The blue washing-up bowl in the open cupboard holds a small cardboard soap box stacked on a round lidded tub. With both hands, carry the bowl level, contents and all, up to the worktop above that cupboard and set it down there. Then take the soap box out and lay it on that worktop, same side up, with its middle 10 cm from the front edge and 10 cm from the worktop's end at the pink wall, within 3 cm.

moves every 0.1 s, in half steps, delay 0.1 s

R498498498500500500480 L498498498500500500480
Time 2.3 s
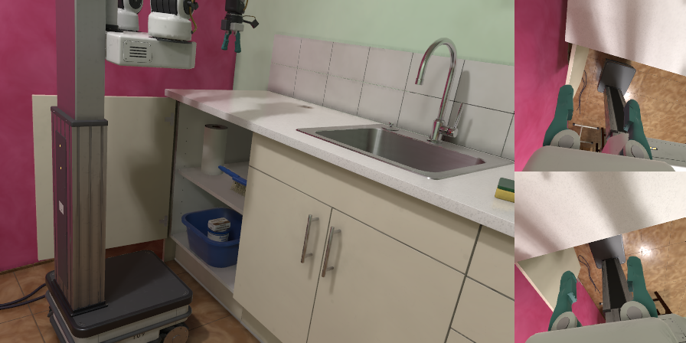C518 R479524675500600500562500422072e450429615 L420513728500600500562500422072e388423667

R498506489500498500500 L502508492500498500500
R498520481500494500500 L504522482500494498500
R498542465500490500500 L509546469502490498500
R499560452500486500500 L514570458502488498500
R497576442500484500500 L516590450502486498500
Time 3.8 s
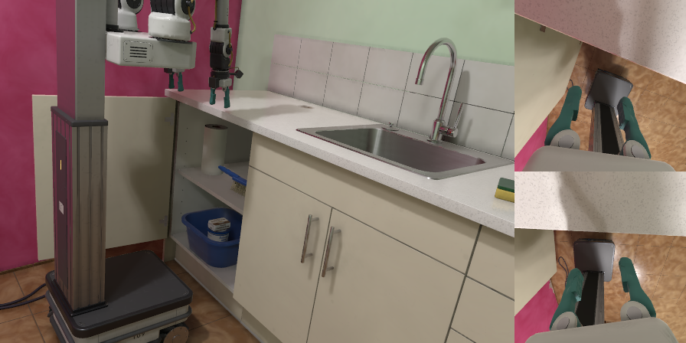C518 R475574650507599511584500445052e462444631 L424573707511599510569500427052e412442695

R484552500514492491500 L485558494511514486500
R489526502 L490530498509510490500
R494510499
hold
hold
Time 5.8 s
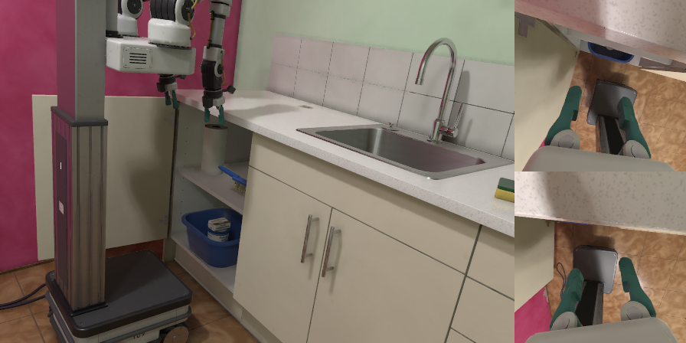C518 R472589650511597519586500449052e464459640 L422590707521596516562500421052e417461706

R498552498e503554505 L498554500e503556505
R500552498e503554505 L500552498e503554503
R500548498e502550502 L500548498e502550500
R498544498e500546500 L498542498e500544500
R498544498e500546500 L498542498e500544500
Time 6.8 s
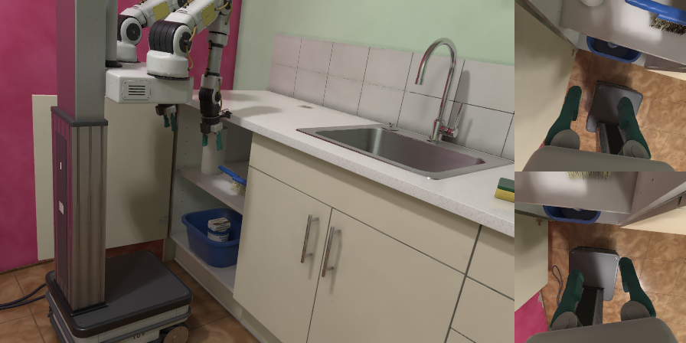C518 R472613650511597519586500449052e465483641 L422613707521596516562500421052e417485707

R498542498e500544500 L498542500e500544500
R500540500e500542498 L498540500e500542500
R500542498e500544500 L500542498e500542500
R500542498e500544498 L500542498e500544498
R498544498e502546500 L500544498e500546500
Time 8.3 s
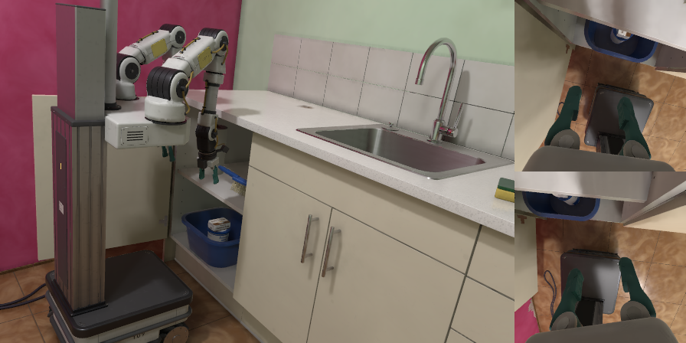C518 R472647650511597519586500449052e465517641 L422647707521596516562500421052e417518707

R500544498e500546500 L500544498e500544500
R498544498e500546500 L498542498e500544500
R498542498e500544500 L498542500e500544500
R498540500e500542500 L498540500e500542500
R500540498e500542500 L500540498e500542500
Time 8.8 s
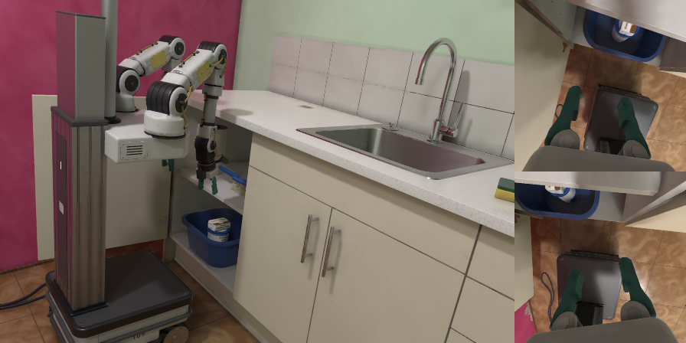C518 R472657650511597519586500449052e464528641 L422658707521596516562500421052e417529707

R500538498e500540498 L500538498e498538498
R500532498e497536493 L500532498e495534495
R500524500e497526493 L500524500e495524493
R500514500e499518496 L498514498e497516495
L498508498
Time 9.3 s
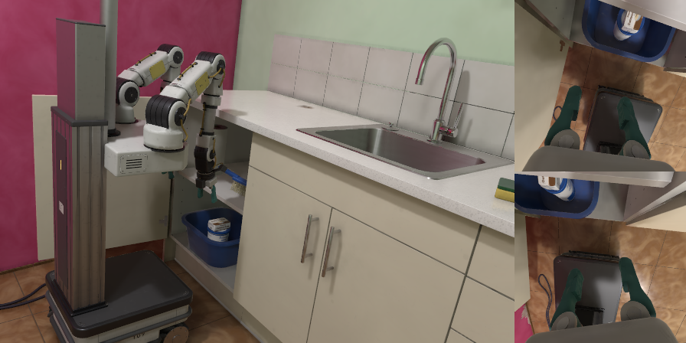C518 R472665650511597519586500449052e464536640 L422666707521596516562500421052e416538706

hold
L500500500
hold
hold
R498504498 L500502498
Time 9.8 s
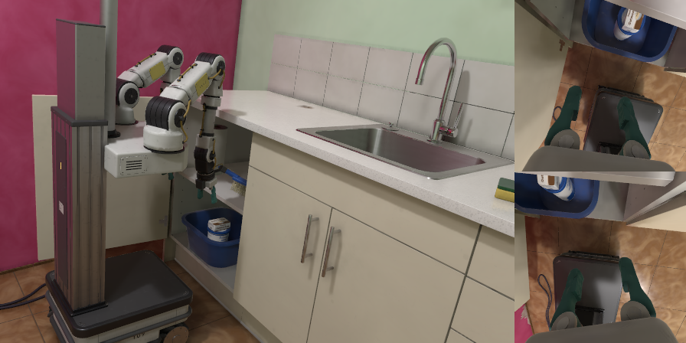C518 R472666650511597519586500449052e464537640 L422667707521596516562500421052e416539706

R498514498e502516502 L500512498e500514500
R500530500e500532500 L500530498e500530500
R500546500e502548500 L498546500e500548500
R500556500e503558505 L498556500e503558503
R498558498e503560507 L500556500e505558505
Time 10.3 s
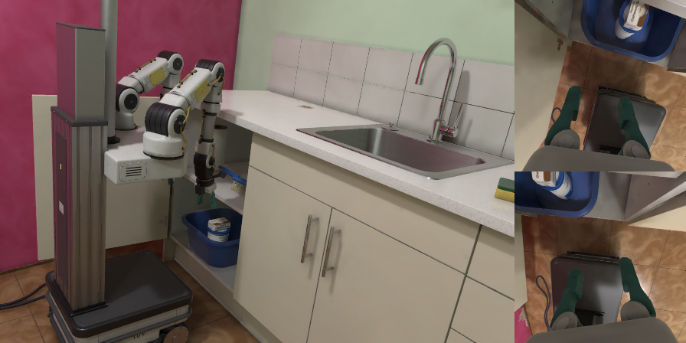C518 R472673650511597519586500449052e464543640 L422673707521596516562500421052e417544706

R500550498e501552504 L500550498e502550502
R500546498e500548500 L500544498e500546500
R498542498e500544498 L498542498e500544498
R498542500e500544498 L498542500e500544498
R500534500e497536495 L500536500e497536495
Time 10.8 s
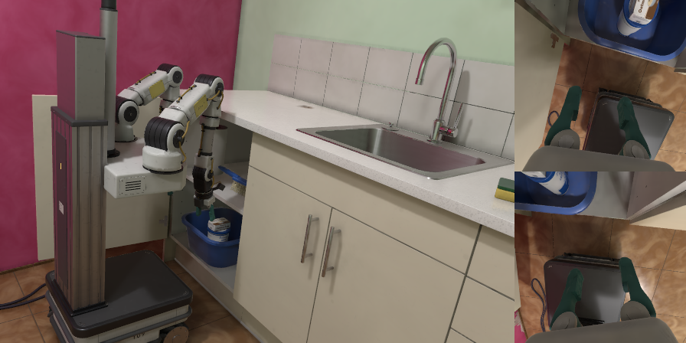C518 R472685650511597519586500449052e464556641 L422686707521596516562500421052e417557707

R500520500e497522493 L500520500e495520495
hold
hold
hold
hold
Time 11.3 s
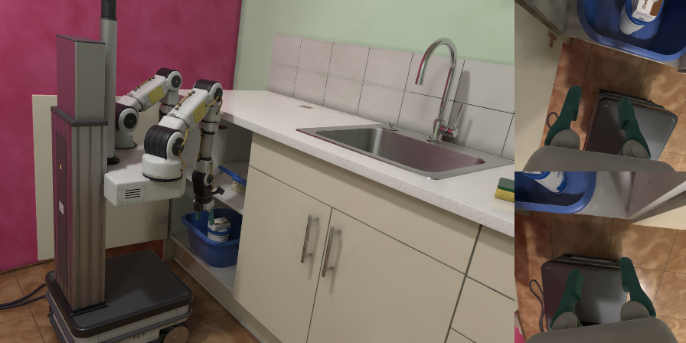C518 R472689650511597519586500449052e464560640 L422689707521596516562500421052e416562706

hold
R501512504505502497500 L496510507503500497500
R502526511507506495500 L493522521506500491500
R505546524512512492500 L490540543511502486500
R510558535514518491500 L492552562515502481500
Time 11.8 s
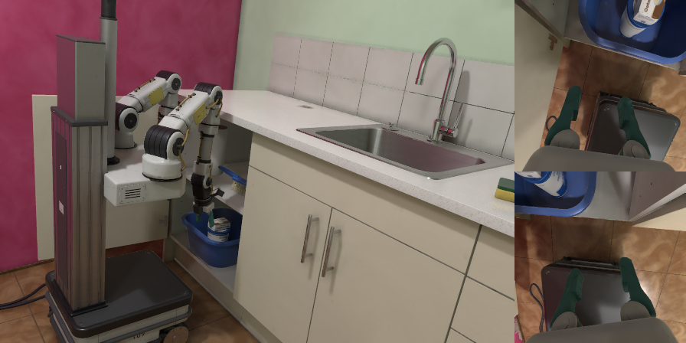C518 R472692652514597522585500447052e464563641 L421692710524595519562500421052e416564708

R518566547517520488500 L501560574515504479500
R526566555515522487500 L512562581515504481500
R535564563515522487500 L526562584511502486500
R541558565513520489500 L537558582509502490500
R546552566513518489500 L548554579506500493500
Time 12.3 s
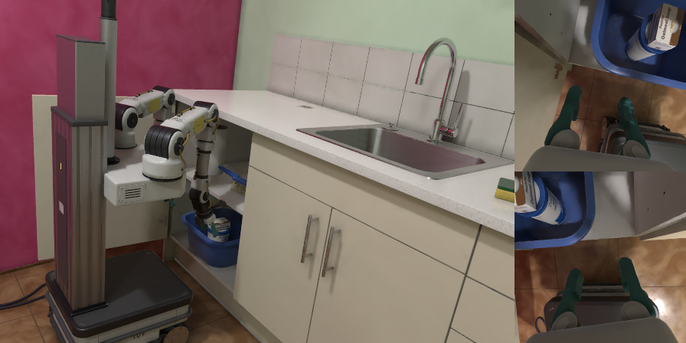C518 R478709665527591530574500433052e462581650 L424708729538588528560500420052e409582719

R550548567510518490500 L555550574
R551544565508516492500 L558546571502496498500
R548540560506514493500 L558542562502494498500
R538530548505510495500 L547534546500494500500
R528520531 L534522530500496500500
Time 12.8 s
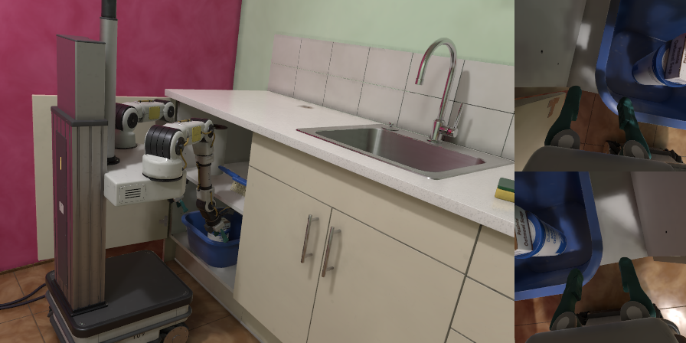C518 R490721681538587531564500423052e458598653 L437721746540587531561500421052e409597721

R515510516502502498500 L519508517
R507502506 L507502506502498500500
hold
hold
R500498500
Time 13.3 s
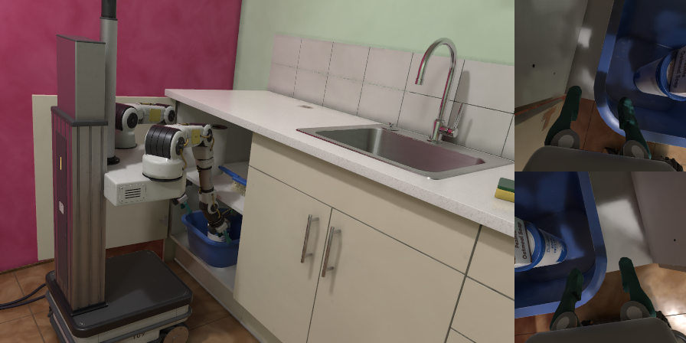C518 R493723684539586532563500422052e458602653 L440723749539587531563500422052e410601720

hold
hold
hold
R502498500
hold
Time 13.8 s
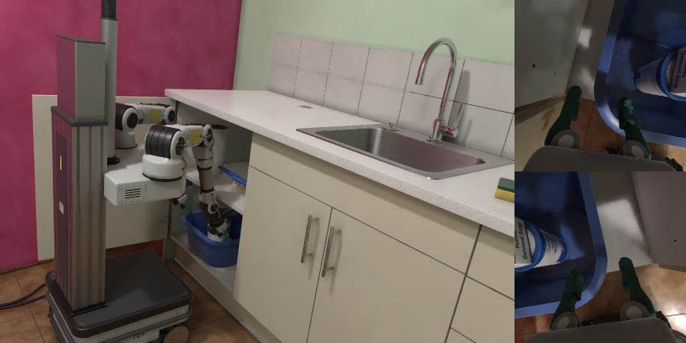C518 R493723684539586532563500422052e458602653 L440723749539587531563500422052e410601720

hold
hold
R503510503 L505508503
R511524507500502500500 L512522509
R518540512 L520540513
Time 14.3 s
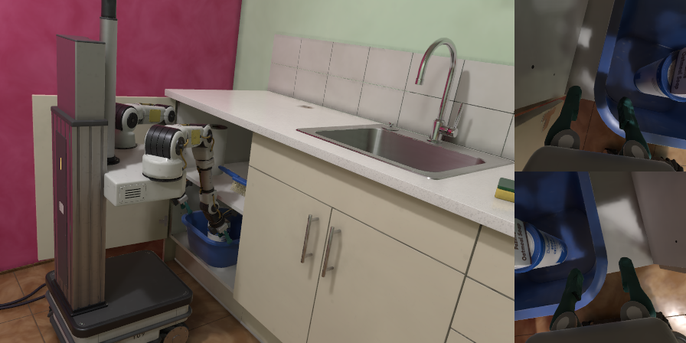C518 R494724684539586532563500422052e458603653 L441724750539587531563500422052e410602720

R521548517 L523546518
R521546515 L521544515
R516534512 L516532512
R509518506 L509516506500500498500
L504504501
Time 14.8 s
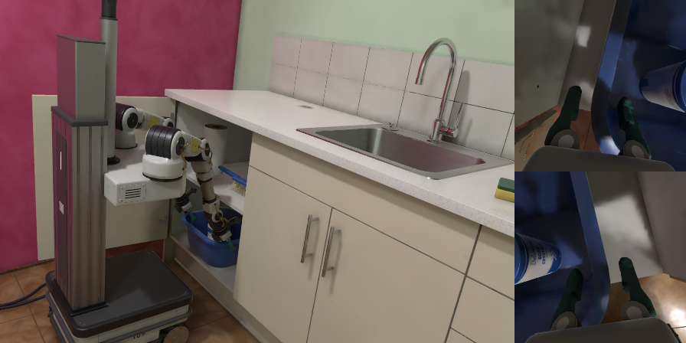C518 R498734688539587531562500422052e457616650 L446734753539587531563500422052e409614718

hold
R500498498500500500460 L500498498500500500460
R500498498500500500460 L500498500500500500460
R500498498500500500460 L500498500500500500460
hold
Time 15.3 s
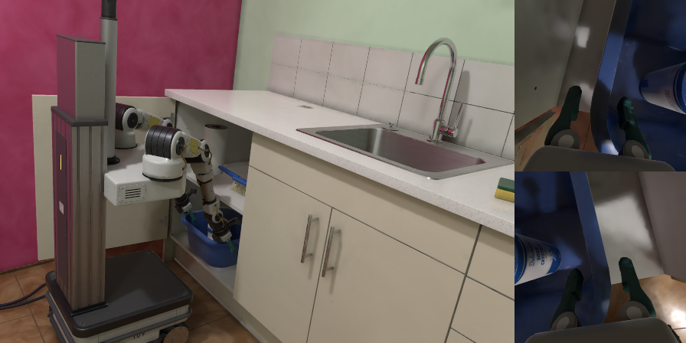C518 R498735688539587531562500422047e457618650 L446735753539587531563500422051e408616718

R500498500500500500462 L500496498500500500460
L495496503502500500475
hold
R501498496
L498496502502502502500
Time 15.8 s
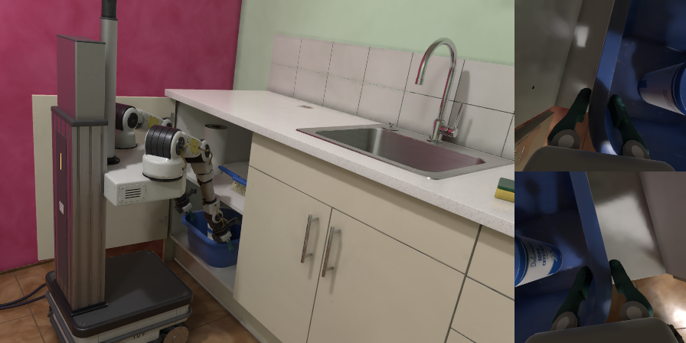C518 R498735689539586532561501421024e457618650 L446735753540586531563498423024e408616718

hold
hold
hold
hold
R492498488 L487496495
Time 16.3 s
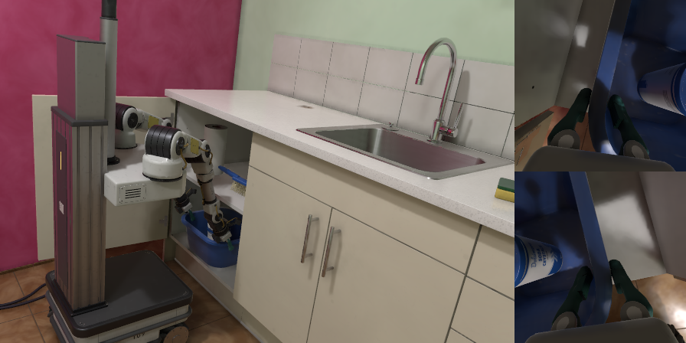C518 R498735689539586532561501421024e457617650 L446735753540587530564498423024e408616718

R480498479 L476496486
R464498467 L461496475
R456498459 L452496467
R447498453 L445494461
R449498453 L445494463
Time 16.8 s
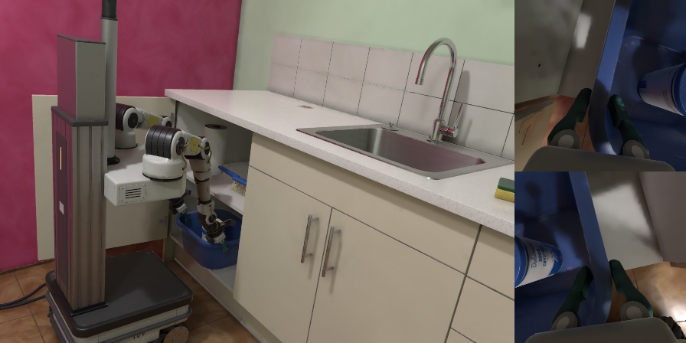C518 R491735683539586532561502421023e456615651 L439735747540586530564498423023e407613719

R458498462 L456496469
R470498471496496499517 L466496478503504503517
R484498482 L480496489
hold
hold
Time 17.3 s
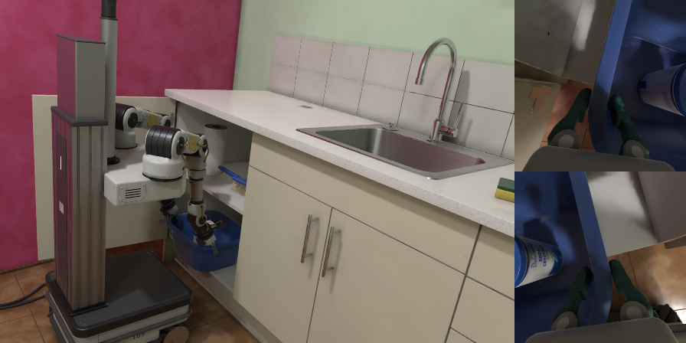C518 R483735676539586532561501421030e454612652 L431735741540586531563498423027e406612720

hold
hold
hold
hold
R510498509498500502500 L512498509499502504500
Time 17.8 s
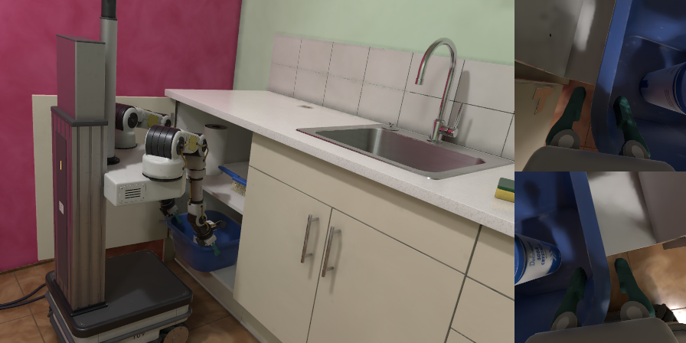C518 R483735676539587531562500422041e453612652 L431734741539587531562500422040e406611720

R524500520497500505500 L525498518497502505500
R544502533494500509500 L542500532494500509500
R552502541491500510500 L550502540493500511500
R546500539493500511500 L549502538493500511500
R536500529494500507500 L536500529494500507500
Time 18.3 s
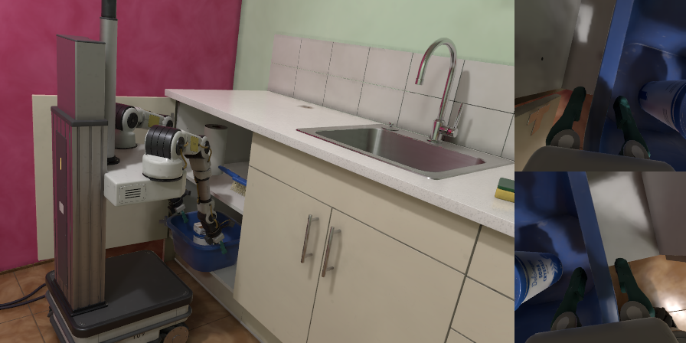C518 R491735683534590527562500422041e456614651 L439735748534590527562500421040e409612719

R521498515497500503500 L521498515
L507496506
hold
R500498498500500500460 L500496500500500500460
hold
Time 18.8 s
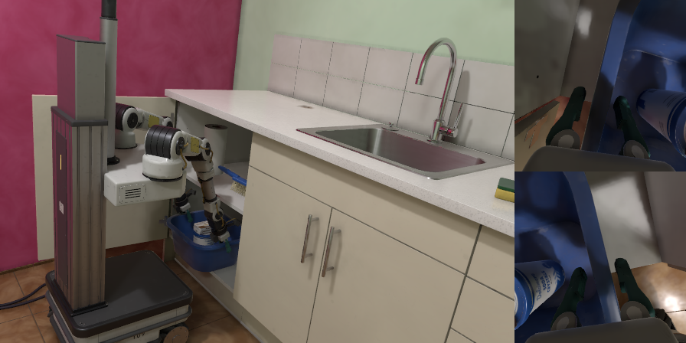C518 R494735686532591525562500422041e457616650 L443735751532591525562500421040e409614718

hold
L498498498
hold
hold
hold
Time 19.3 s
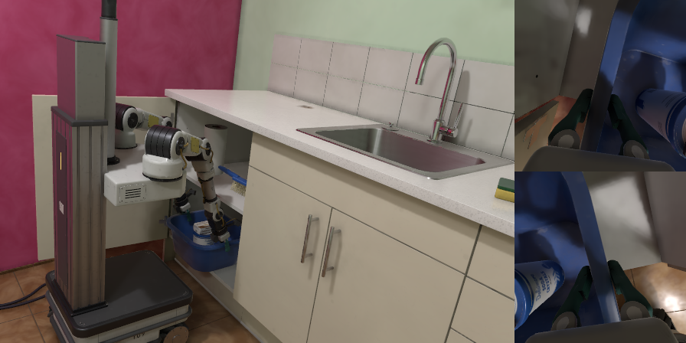C518 R495735686532591525562500422019e458616650 L443735751532591524562499422019e408614718

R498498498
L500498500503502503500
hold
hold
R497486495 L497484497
